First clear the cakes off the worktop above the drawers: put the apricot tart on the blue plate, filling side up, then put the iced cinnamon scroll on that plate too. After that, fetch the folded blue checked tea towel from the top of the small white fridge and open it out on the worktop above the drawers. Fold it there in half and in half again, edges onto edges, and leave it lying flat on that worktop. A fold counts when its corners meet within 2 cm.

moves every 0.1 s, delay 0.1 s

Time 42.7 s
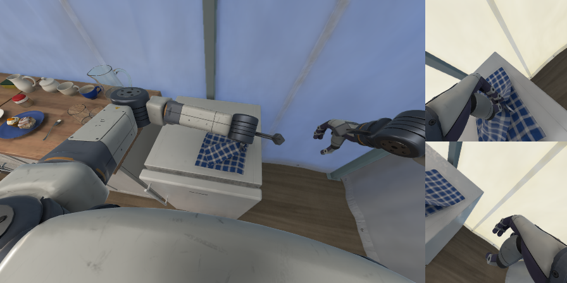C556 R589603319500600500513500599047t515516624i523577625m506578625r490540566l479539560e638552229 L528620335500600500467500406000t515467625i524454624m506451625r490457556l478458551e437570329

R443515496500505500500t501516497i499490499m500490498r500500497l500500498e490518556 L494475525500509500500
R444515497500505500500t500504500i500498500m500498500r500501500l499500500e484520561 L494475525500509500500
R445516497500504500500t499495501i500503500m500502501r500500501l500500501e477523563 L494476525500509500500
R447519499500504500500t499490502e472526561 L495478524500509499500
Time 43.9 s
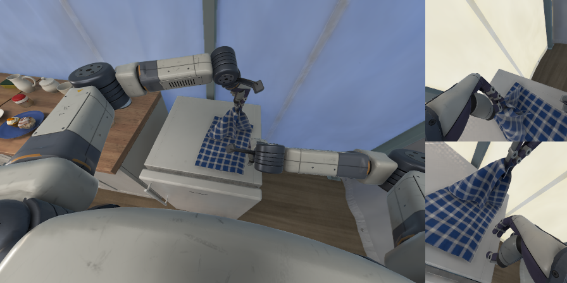C556 R534630320500600500524500597043t515518625i523576625m506576625r490540566l478539559e610579282 L522597363499600500435499424000t515467625i524454624m506451625r490457556l478458551e425554329

R484517504 L499495511501505500500
R491509502 L500497506
L501498502500501500500
hold
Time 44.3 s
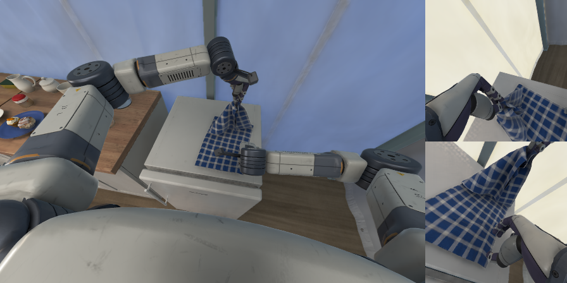C556 R527638321500600500524500597043t515518625i523576625m506576625r490540566l478539559e604584286 L522594368500600500430500428000t515467625i524454624m506451625r490457556l478458551e425554329

hold
hold
hold
hold
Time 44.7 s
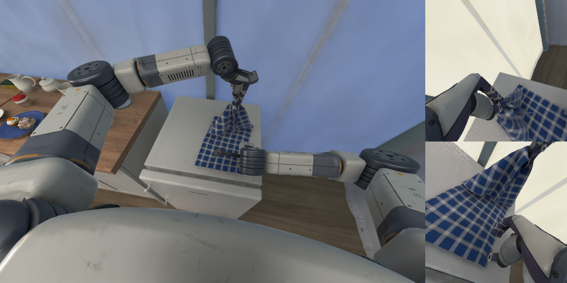C556 R527638321500600500524500597043t515518625i523576625m506576625r490540566l478539559e604584286 L522594368500600500430500428000t515467625i524454624m506451625r490457556l478458551e425554329

hold
R500503500
R500509500
R500515499
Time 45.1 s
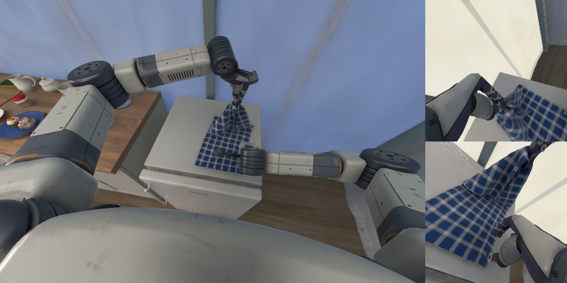C556 R527638321500600500524500597043t515518625i523576625m506576625r490540566l478539559e604584286 L522594368500600500430500428000t515467625i524454624m506451625r490457556l478458551e425554329

R500521499
R500522499
R499519499
R499513499
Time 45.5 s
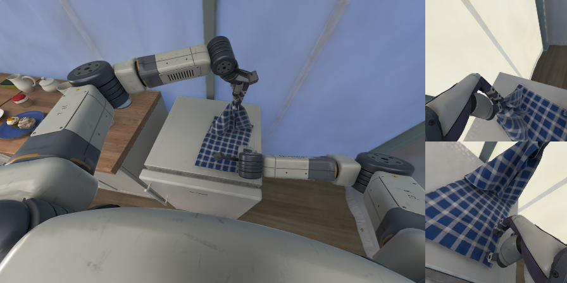C556 R527645321500600500524500597043t515518625i523576625m506576625r490540566l478539559e603587285 L522594368500600500430500428000t515467625i524454624m506451625r490457556l478458551e425554329

R500508499
hold
R501504500 L500501501
R501503500t502498500
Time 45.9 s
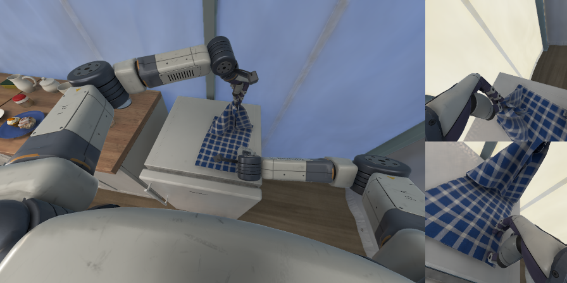C556 R526647321500600500524500597043t514518624i523576625m506576625r490540566l478539559e603588285 L522594368500600500430500428000t515467625i524454624m506451625r490457556l478458551e425554330

hold
R500502500m500501500
hold
hold
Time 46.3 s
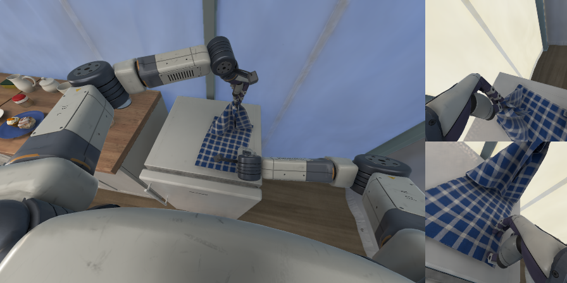C556 R526647321500600500524500597044t514518624i523576625m506576625r490540566l478539559e603588284 L522594368500600500430500428000t515467625i524454624m506451625r490457556l478458551e425554330

hold
Rt501504500i500496500m500496500
hold
Ri500496500m500495500
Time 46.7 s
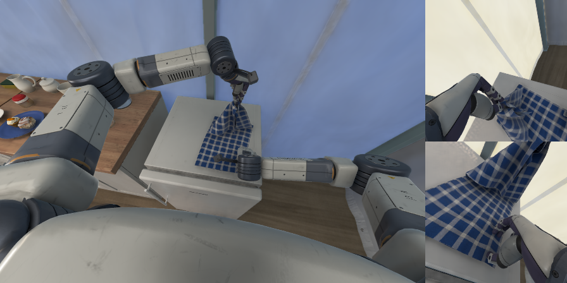C556 R526647321500600500524500597043t514518624i523576625m506576625r490540566l478539559e603588284 L522594368500600500430500428000t515467625i524454624m506451625r490457556l478458551e425554329

Rt500504500i500496500m500495500
R501502500i500496500
Rt500504500i500496500m500495500
Rt501499500i500496500m500495500
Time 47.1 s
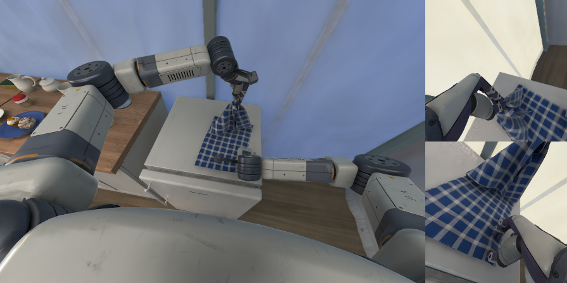C556 R526647321500600500524500597035t514520624i523570625m506570625r490540566l478539559e603588284 L522594368500600500430500428000t515467625i524454624m506451625r490457556l478458551e425554330

Ri500496500
Ri500496500m500495500
Ri500496500m500495500
Ri500496500m500495500
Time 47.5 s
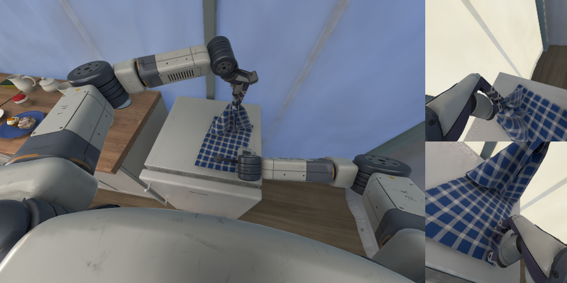C556 R526647321500600500524500597030t515520624i523566625m506564625r490540566l478539559e603588284 L522594368500600500430500428000t515467625i524454624m506451625r490457556l478458551e425554329

Ri500496500m500495500
Ri500495500m500495500
R500503500i500495500m500495500
Ri500494500m500495500
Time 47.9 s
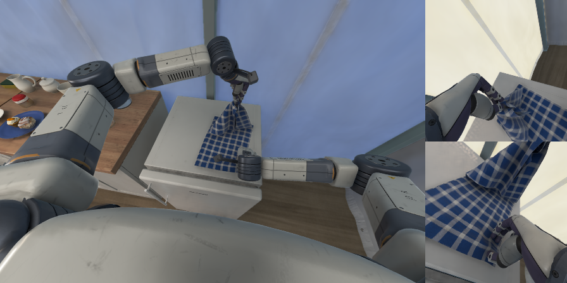C556 R526647321500600500524500597026t515520624i524562626m506558625r490540566l478539559e603588284 L522594368500600500430500428000t515467625i524454624m506451625r490457556l478458551e425554329

R500502499i500494500m500495500
Ri500494500m500495500
Ri500493500m500494500
Ri500493499m500494499
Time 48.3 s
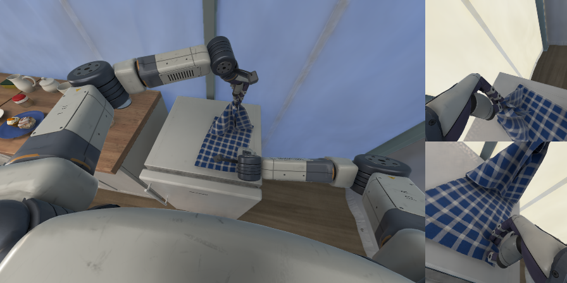C556 R526647321500600501524499597021t515519624i524557626m506554626r490540566l478539559e603588284 L522594368500600500430500428000t515467625i524454624m506451625r490457556l478458551e425554329

Ri500492498m500494499
Rt500510499i499494498m500497498
Rt501522496i497490496m499493496r500500498l501500498
Rt503533490i495487494m498488492r500500497
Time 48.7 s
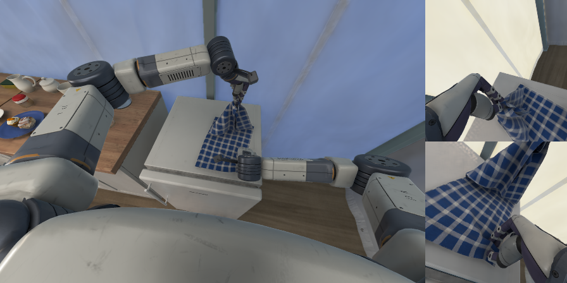C556 R526647321500600500524500597010t515522624i524549625m506547624r490540566l478539559e603588284 L522594368500600500430500428000t515467625i524454624m506451625r490457556l478458551e425554330

Rt503531489i495486493m498487492l501500497
Rt503530489i497486494m498486493r500500497l501500497
Rt503530489i498486493r500500497
Rt503531488m498488493l500500498
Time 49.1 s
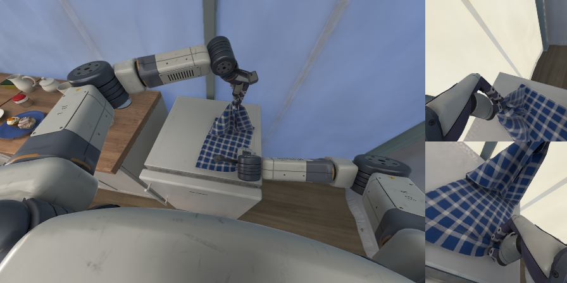C556 R526647321500600500524500597001t516528623i522545624m506544623r490540562l479539556e603588284 L522594368500600500430500428000t515467625i524454624m506451625r490457556l478458551e425554330

Rt503533488r500500497l500500498
Rl500500498
Rr500501497l500501498
Rl500501498
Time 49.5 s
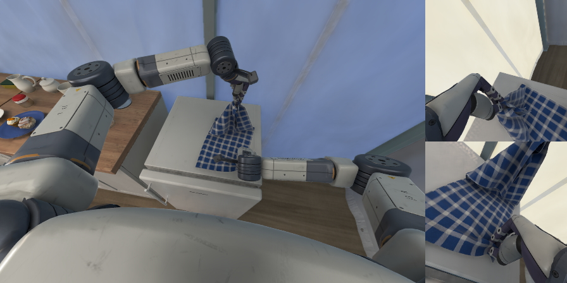C556 R526647321500600500524500597000t516529624i523545624m506543623r491540559l479539553e603588284 L522594368500600500430500428000t515467625i524454624m506451625r490457556l478458551e425554330

R502497501i495487493 L498497500
R503487500r499501499l500501499 L496492499
R505472500t503532487r499501499l500501499 L493485498
R506458499t503532487 L490479496
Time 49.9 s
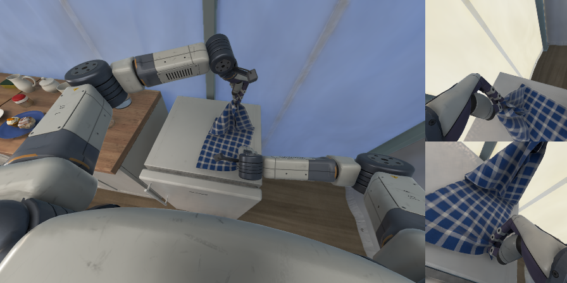C556 R527644321500600500524500597000t516529624i523545624m506543623r490541557l479541552e603587284 L521592368500600500430500428000t515467625i524454624m506451625r490457556l478458551e424553329

R508448498r500501499l500501499 L487475493
R509444498 L485473492
R513442499500498500500r500502499e516457505 L479473491e481484495
R518444500499495500500e523453497 L472476489
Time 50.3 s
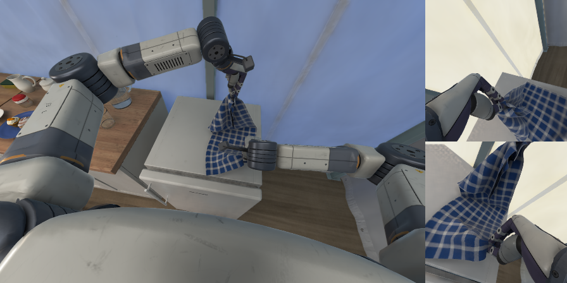C556 R530624320500600501524500597000t516529624i523545624m506543623r490542556l478542551e607578286 L516582365500600501430501428000t515467625i524454624m506451625r490457556l478458551e420549328

R525446500499491499500 L463480485
R530450499500488499500 L457483482
R534453499500487500500 L451485480
R537455500500486500500e536476452 L448487479
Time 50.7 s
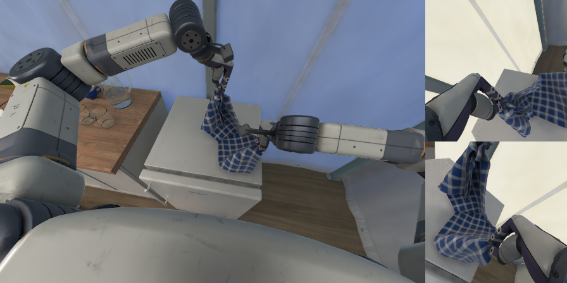C556 R539605320501600500513500599000t516529624i523545624m506543623r490543556l478542551e618561281 L503576360500600501430501428000t515467625i524454624m506451625r490457556l478458551e407545323

R538455500500484500500 L446488479
R538456500500484500500 L446488479
R538456501500484500500 L445488479
R538456501500484500500 L446489478
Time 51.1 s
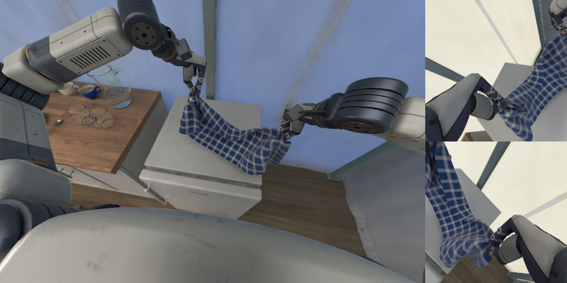C556 R555585320500600500490500600000t516530624i523545624m506543623r490543556l478542551e631552261 L480570351500600501430501428000t515467625i524454624m506451625r490457556l478458551e388545312

R536459500500485500500 L449490480e462498458
R533463500500487500500 L454490482e468498460
R527470500500489500500 L463492486e476498466
R520478501500492500500 L472494490
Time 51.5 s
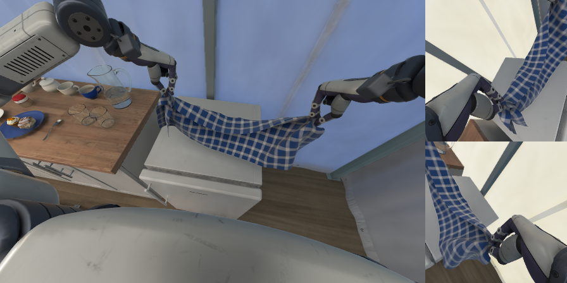C556 R569569321500600501471499596000t516530624i523545624m506543623r490543556l478542551e636547246 L460566343500600501430501428000t515467625i524454624m506451625r490457556l478458551e373545296

R511489501499495499500 L484497495
R505495501
L499500500
R500500500500500500500 L500500500499500501500
